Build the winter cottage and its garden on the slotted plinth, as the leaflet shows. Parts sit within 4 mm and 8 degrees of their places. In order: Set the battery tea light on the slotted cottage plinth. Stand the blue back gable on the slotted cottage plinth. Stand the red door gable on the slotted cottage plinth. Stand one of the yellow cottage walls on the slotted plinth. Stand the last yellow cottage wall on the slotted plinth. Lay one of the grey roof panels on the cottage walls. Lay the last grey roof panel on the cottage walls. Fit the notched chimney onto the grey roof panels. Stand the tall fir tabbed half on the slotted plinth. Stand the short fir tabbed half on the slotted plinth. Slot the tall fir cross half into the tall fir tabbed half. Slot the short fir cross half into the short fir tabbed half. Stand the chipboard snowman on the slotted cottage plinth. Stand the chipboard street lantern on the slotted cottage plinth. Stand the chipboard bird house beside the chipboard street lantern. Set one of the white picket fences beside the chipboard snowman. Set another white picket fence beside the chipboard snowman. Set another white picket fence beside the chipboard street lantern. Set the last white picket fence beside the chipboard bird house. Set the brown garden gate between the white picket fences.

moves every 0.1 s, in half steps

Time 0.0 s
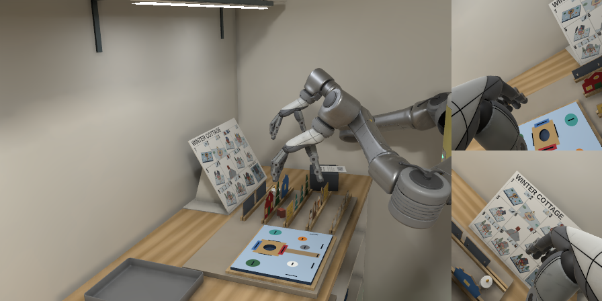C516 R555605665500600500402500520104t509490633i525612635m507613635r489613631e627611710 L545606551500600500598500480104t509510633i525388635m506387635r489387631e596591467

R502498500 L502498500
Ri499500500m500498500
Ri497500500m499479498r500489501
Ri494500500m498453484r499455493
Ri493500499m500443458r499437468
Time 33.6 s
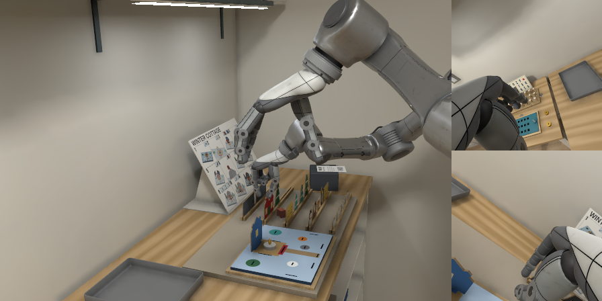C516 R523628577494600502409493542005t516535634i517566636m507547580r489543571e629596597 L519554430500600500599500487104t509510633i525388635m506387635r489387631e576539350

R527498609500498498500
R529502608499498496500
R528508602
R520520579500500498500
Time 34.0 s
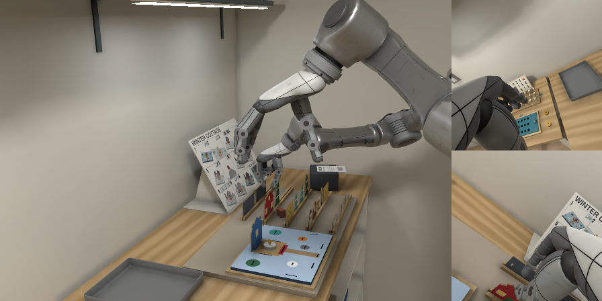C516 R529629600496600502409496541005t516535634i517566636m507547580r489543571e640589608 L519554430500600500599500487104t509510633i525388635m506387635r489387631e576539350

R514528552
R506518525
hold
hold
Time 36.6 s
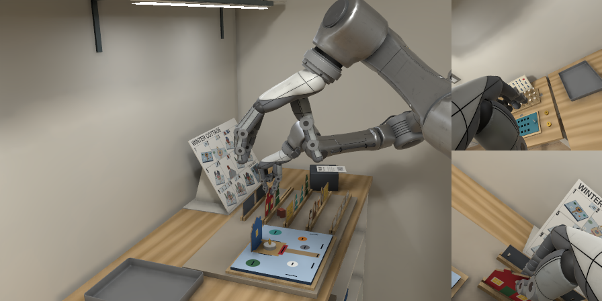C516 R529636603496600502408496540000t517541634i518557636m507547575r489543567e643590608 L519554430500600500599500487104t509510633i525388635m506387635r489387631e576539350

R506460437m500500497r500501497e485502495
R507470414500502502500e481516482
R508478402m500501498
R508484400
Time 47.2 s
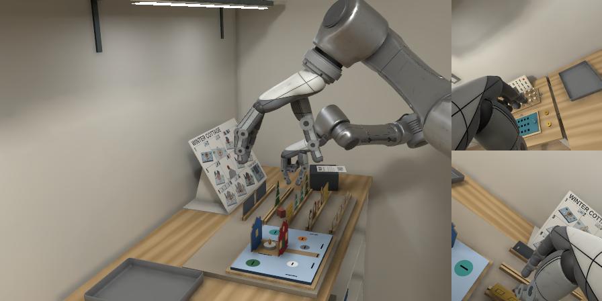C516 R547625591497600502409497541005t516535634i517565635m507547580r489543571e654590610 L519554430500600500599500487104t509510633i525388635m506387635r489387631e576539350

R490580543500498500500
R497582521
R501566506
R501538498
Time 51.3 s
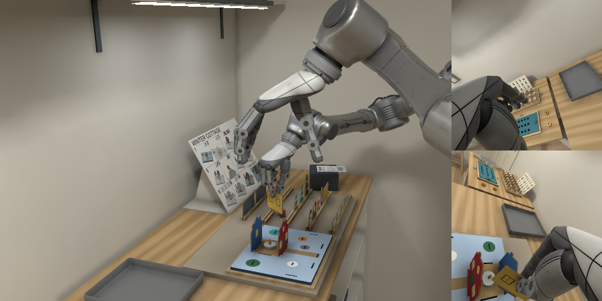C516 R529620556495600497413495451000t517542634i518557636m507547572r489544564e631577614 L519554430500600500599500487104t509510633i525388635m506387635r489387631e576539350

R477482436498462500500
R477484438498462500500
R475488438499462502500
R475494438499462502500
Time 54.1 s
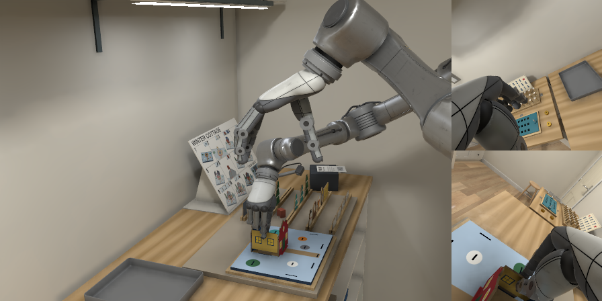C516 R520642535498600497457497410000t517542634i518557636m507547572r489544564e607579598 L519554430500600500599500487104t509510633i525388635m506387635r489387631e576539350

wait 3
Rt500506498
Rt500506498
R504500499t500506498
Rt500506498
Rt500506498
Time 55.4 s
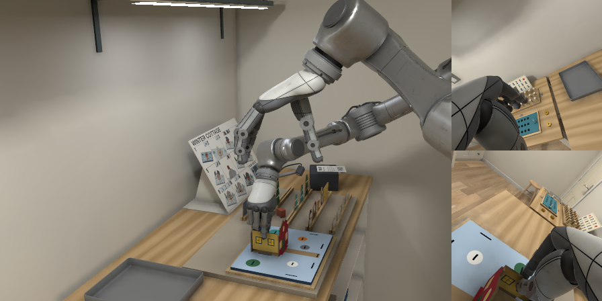C516 R520642535498600497457497410000t517542634i518557636m507547572r489545563e607579598 L519554430500600500599500487104t509510633i525388635m506387635r489387631e576539350

R502504501t500506498
R502506500t500506498
R502506500t500506498
Rt500506498
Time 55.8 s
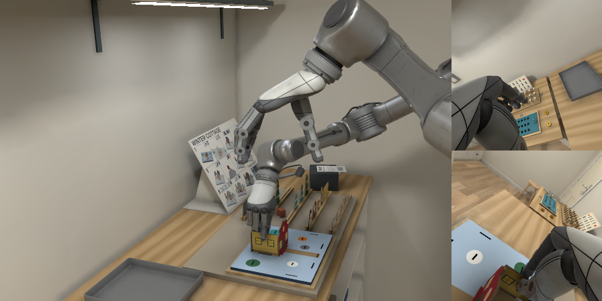C516 R519643534498600497457496410000t517542634i518557636m507547572r489545563e607580597 L519554430500600500599500487104t509510633i525388635m506387635r489387631e576539350

Rt500506498
Rt500506499
Rt499506499
Rt499506498i501493498
R502498501t500506498
R502494501t499506498
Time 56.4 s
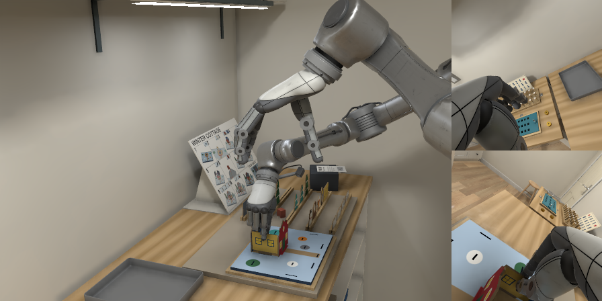C516 R519643534498600497457496410000t517542634i518557636m507547572r489545563e607580597 L519554430500600500599500487104t509510633i525388635m506387635r489387631e576539350

R502494501t499506498
R502494501t499506498
Rt499506498
Rt500506498i501494498
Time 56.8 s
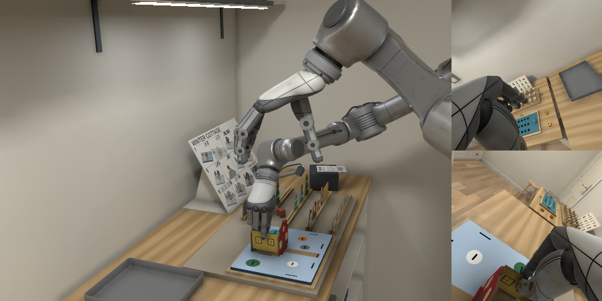C516 R520642535498600497457496410000t517542634i518557636m507547572r489545563e607580598 L519554430500600500599500487104t509510633i525388635m506387635r489387631e576539350

R502498500498500500500t500507498
R502498500492500502500t500507498
R502498501487500505500t500506498
Rt500506498
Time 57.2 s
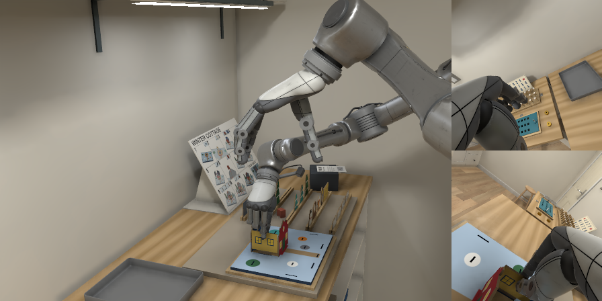C516 R519642535496600491457490410000t517542634i518557636m507547572r489545563e609580598 L519554430500600500599500487104t509510633i525388635m506387635r489387631e576539350

R505498503t500506498
Rt500506498
Rt500506498
Rt500507498
R502498500499500502500t500507498
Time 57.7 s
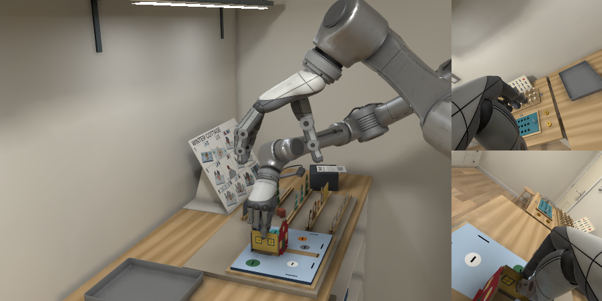C516 R520642535496599491457490410000t517542634i518557636m507547572r489545563e609581599 L519554430500600500599500487104t509510633i525388635m506387635r489387631e576539350

R502500500t500506498
R502502500t499506498
R502504500t499506498
R502506500t499507498
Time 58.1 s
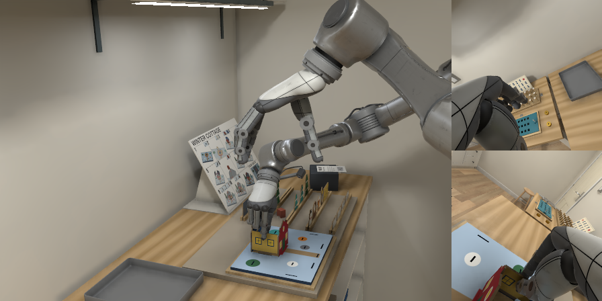C516 R519643535495599490457489410000t517542634i518557636m507547572r489545563e610581598 L519554430500600500599500487104t509510633i525388635m506387635r489387631e576539350

R502506500t499507498
Rt499506498
Rt499506498
Rt499506498
Rt499507498
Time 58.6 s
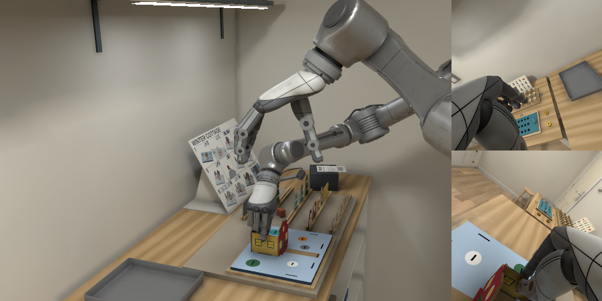C516 R519644535495599490457489410000t517542634i518557636m507547572r489545563e610582598 L519554430500600500599500487104t509510633i525388635m506387635r489387631e576539350

R502500500t499506498
R502504500t499505499i501495499r500500501
R502506501498502500500t499505499m500500501
Rt500504499i501496499r500499502
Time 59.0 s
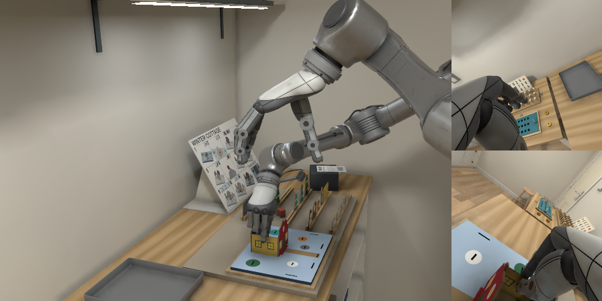C516 R519645535495599489456488411000t517542635i518557636m507547572r489545564e610582598 L519554430500600500599500487104t509510633i525388635m506387635r489387631e576539350

R502500501500500500500t499503499i500497499m500500501r500499501
Rt500501500i500499500r500500499
R502498500t500499500i500501500m500500499
hold
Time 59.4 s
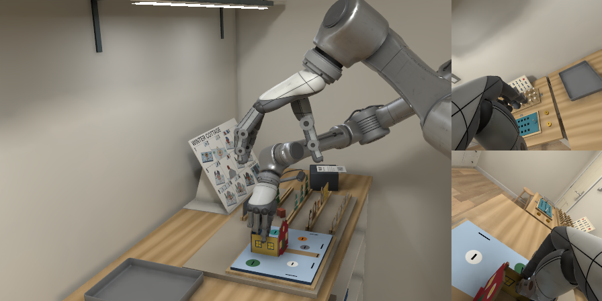C516 R519645535495599490457488411000t517540635i518557636m507547572r489545564e610582598 L519554430500600500599500487104t509510633i525388635m506387635r489387631e576539350

Rt500499500i500501500
Ri499503500
Rt500498500i499507501
Rt499494499i498516500m500500503r500500502
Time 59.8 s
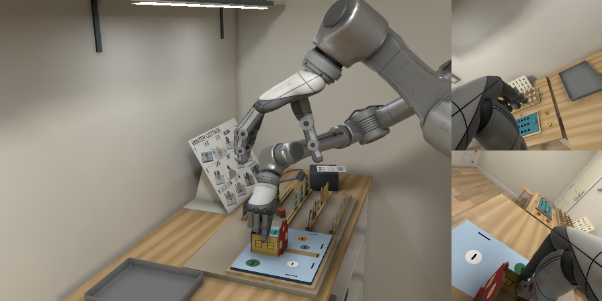C516 R519645535495599490457488411000t516538635i518558636m507547572r489545564e610582598 L519554430500600500599500487104t509510633i525388635m506387635r489387631e576539350

Rt499493499i498519500m500500505r500499505
Rt499497499i499507498m500500506r500499506
Rt500501500i500498499m500499504
Rm500500502r500499503
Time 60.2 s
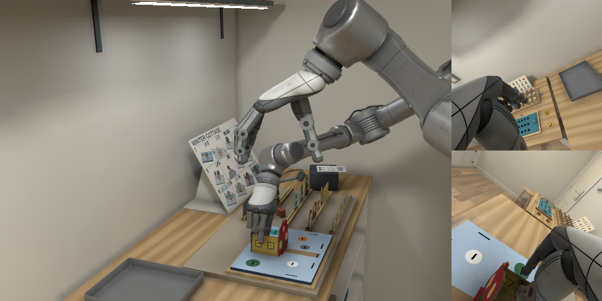C516 R519645535495599490457488411008t516534634i516569635m507547578r489544570e610582598 L519554430500600500599500487104t509510633i525388635m506387635r489387631e576539350

Rm500500502
Rt500501500
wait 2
R504478501
R508458506500502500500
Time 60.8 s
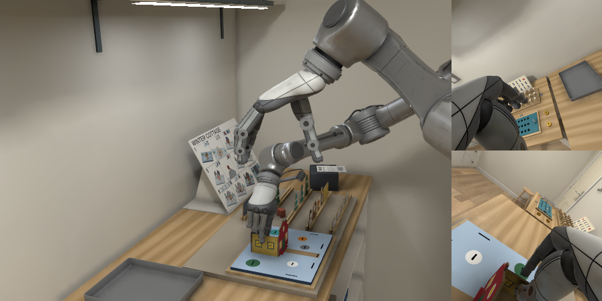C516 R520644535495599490456488411005t516535634i517566635m507547580r489543571e610582598 L519554430500600500599500487104t509510633i525388635m506387635r489387631e576539350

R515440521500514500500
R527436537500526498500
R540444558500532498500
R553458576500534498500
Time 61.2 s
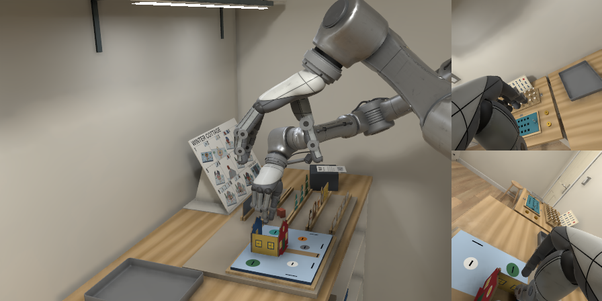C516 R524631542494599491443489419005t516535634i517566635m507547580r489543571e618577608 L519554430500600500599500487104t509510633i525388635m506387635r489387631e576539350

R559476585500536498500
R559484587501536498500
R558492589501536498500
R557496587500538498500
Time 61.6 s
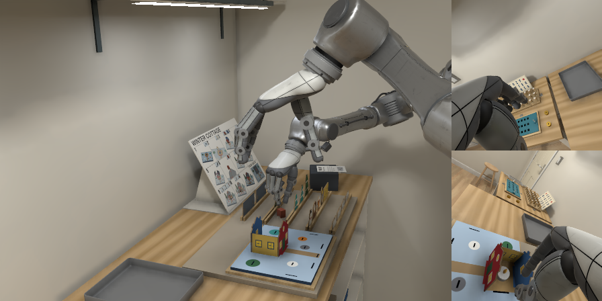C516 R536627561493600493423490436005t516535634i517566635m507547580r489543571e638573618 L519554430500600500599500487104t509510633i525388635m506387635r489387631e576539350

R559500587501538498500
R559502587501536498500
R559504587501536498500
R560506589501536498500
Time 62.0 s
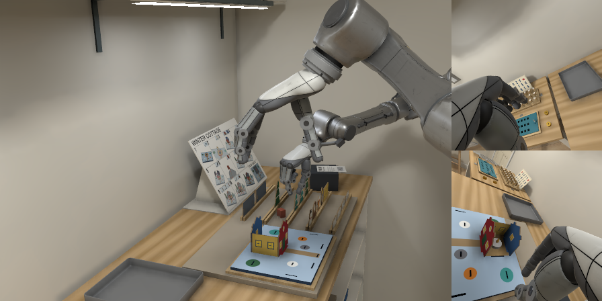C516 R548628580493600495409491460005t516535634i517566635m507547580r489543571e657569623 L519554430500600500599500487104t509510633i525388635m506387635r489387631e576539350

R559506587501536498500
R559506587501536498500
R559508585501536498500
R557510585501536498500
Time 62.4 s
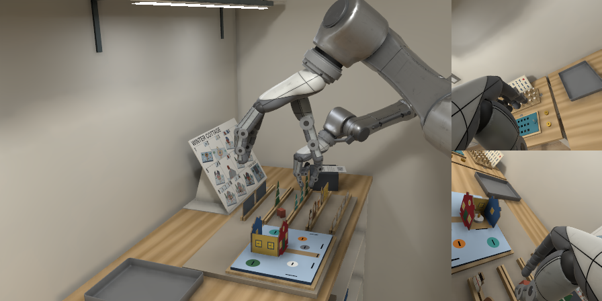C516 R561629599493600497401493485005t516535634i517566635m507547580r489543571e674565624 L519554430500600500599500487104t509510633i525388635m506387635r489387631e576539350

R557512587501538498500
R557514587501538496500
R559514587503536495500
R557516587503536497500
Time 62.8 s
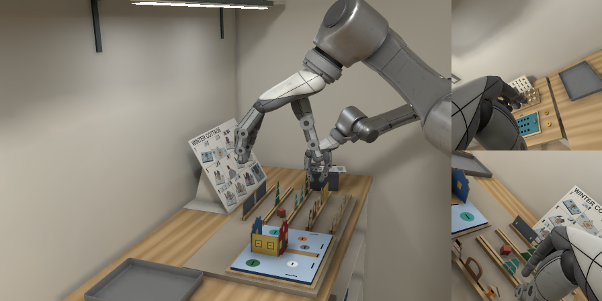C516 R573632617495600499401495512005t516535634i517566635m507547580r489543571e687565622 L519554430500600500599500487104t509510633i525388635m506387635r489387631e576539350

R557522585503538497500
R553528580501536498500
R541538560501528498500
R525540537501520498500
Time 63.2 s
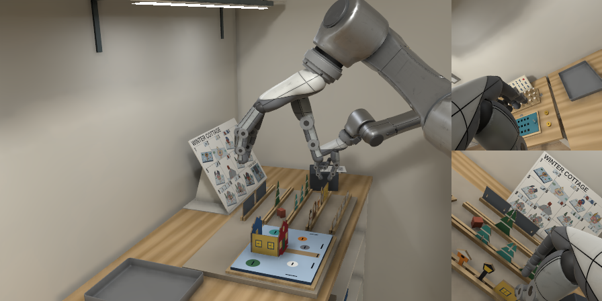C516 R583637634496600500407496536005t516535634i517566635m507547580r489543571e695569618 L519554431500600500599500487104t509510633i525388635m506387635r489387631e576539350

R512528516
R502510501502504500500
R501500498
hold
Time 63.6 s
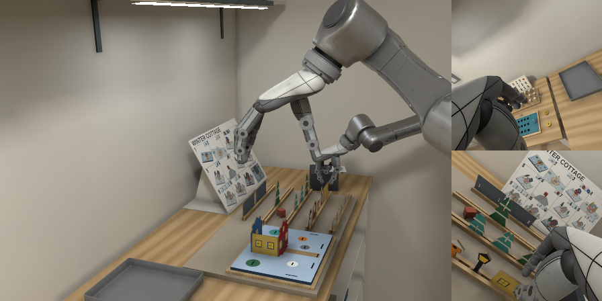C516 R584641636497600501409497540005t516535634i517566635m507547580r489543571e695573616 L519554431500600500599500487104t509510633i525388635m506387635r489387631e576539350

hold
hold
R500498498
hold
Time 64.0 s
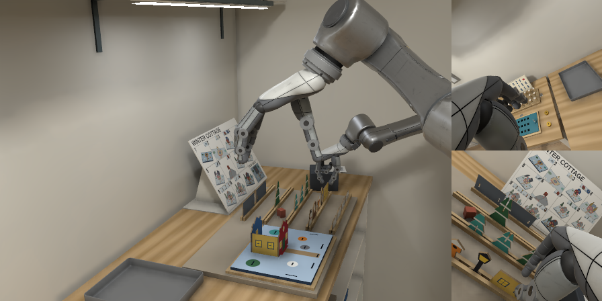C516 R584641636497600501409497540005t516535634i517566635m507547580r489543571e695573616 L519554431500600500599500487104t509510633i525388635m506387635r489387631e576539350

hold
hold
R500506498
R500518500498500500500t500501500i500499500
R500524500t501504500i501496500
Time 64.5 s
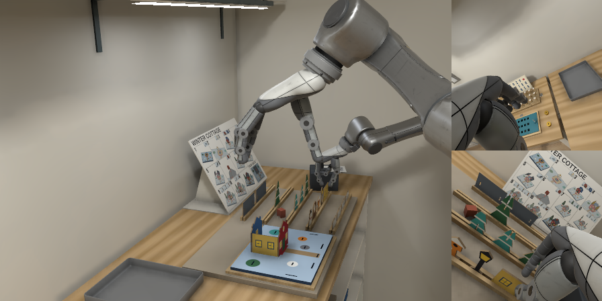C516 R584643636497600501409497540005t516535634i517566635m507547580r489543571e695574615 L519554430500600500599500487104t509510633i525388635m506387635r489387631e576539350

R500522500
R501512498t500504500i500496500
Rt501504500i500496500
Ri500496500
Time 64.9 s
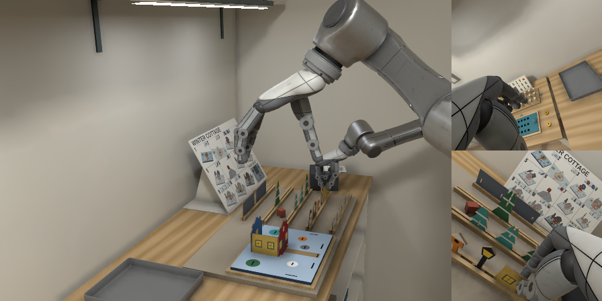C516 R584647636497600500409497540000t517541634i517560635m507547580r489543571e694576615 L519554431500600500599500487104t509510633i525388635m506387635r489387631e576539350

Rt501504500i501496500
Rt501504500i501495500
Rt500501499i500498499
R502496500t500504498i500494497m500500498r500501498
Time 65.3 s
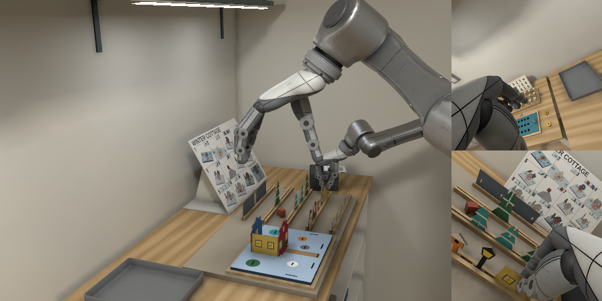C516 R584646636497600500409497540000t517542634i518558636m507547580r489543571e694576615 L519554430500600500599500487104t509510633i525388635m506387635r489387631e576539350

R502480500t501505498m500500496r500500497
R501456498500496500500t501506498r500500497
R501432498500484500500i501495499m500500497r500500497
R501416496500472500500m500500497r500500497
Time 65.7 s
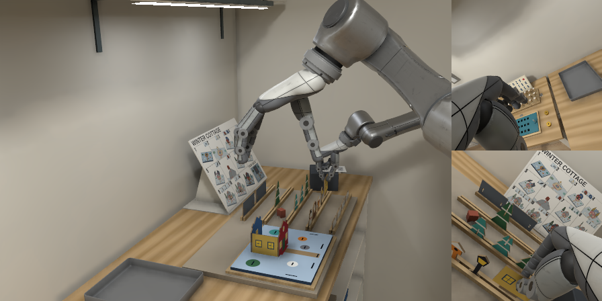C516 R584639636497600500407497536000t517543634i518558635m507547576r489543568e695568618 L519554431500600500599500487104t509510633i525388635m506387635r489387631e576539350

R492410485500464500500t500505499m500500497r500501497
R483412471500462500500
R468432452498462500500m500501498r500501498
R456458436498462500500
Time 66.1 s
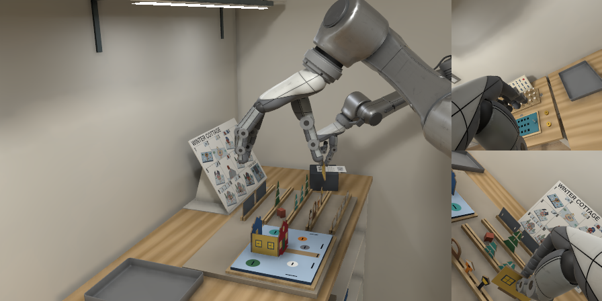C516 R580622631497600500401497510000t517543634i518558636m507547573r489545564e691545626 L519554431500600500599500487104t509510633i525388635m506387635r489387631e576539350

R448484428499462502500
R447504424499462502500
R447514424499462502500
R447518424499462502500
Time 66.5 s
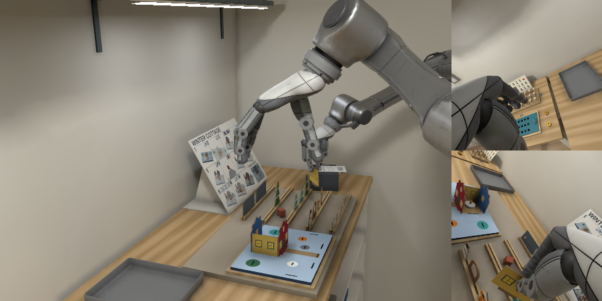C516 R567623614496600498402496479000t517543634i518558636m507548572r489545564e678543629 L519554431500600500599500487104t509510633i525388635m506387635r489387631e576539350

R447520422499462502500
R447520422499462502500
R447518422500462502500
R447518422500462502500
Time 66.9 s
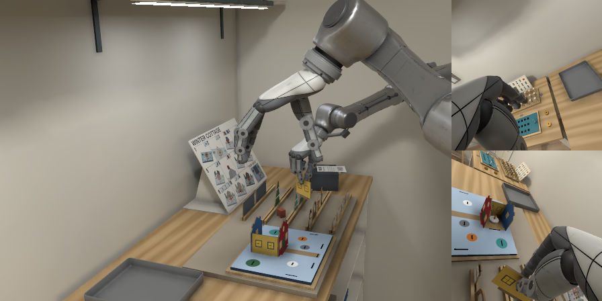C516 R556627597496600497412495453000t517543634i518558636m507548572r489545564e664552629 L519554431500600500599500487104t509510633i525388635m506387635r489387631e576539350

R447518424498462500500
R447520424498464500500
R447520424499464502500
R449520423500462502500
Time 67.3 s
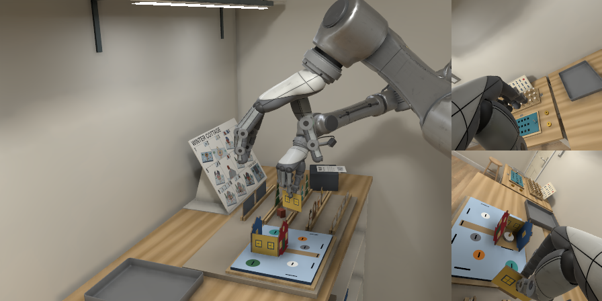C516 R544632581496600495429494430000t517543634i518558636m507548572r489545564e647563624 L519554430500600500599500487104t509510633i525388635m506387635r489387631e576539350

R449518423500462502500
R451520423499464502500
R453522423499464502500
R458522426500466502500
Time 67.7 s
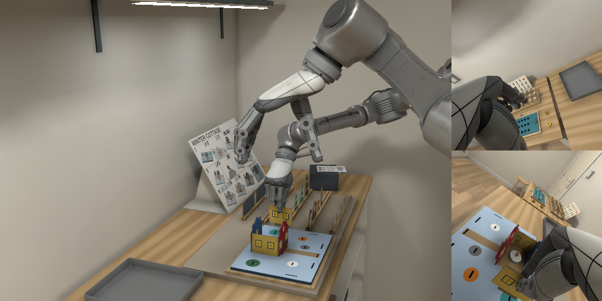C516 R533638565497600494450493414000t517543634i518558636m507548572r489545564e630571616 L519554430500600500599500487104t509510633i525388635m506387635r489387631e576539350

R467518438500476502500
R479514454
R492506475500498500500
hold
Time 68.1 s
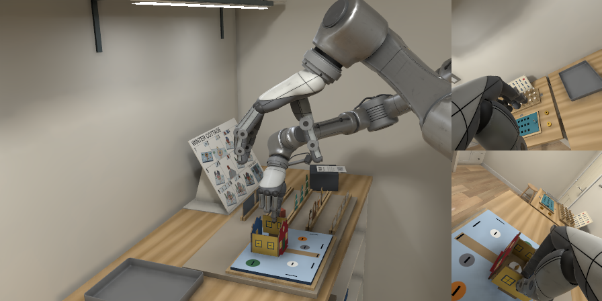C516 R529640557497600494457493410000t517543634i518558636m507548572r489545564e621575610 L519554430500600500599500487104t509510633i525388635m506387635r489387631e576539350

hold
hold
hold
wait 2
R504498501
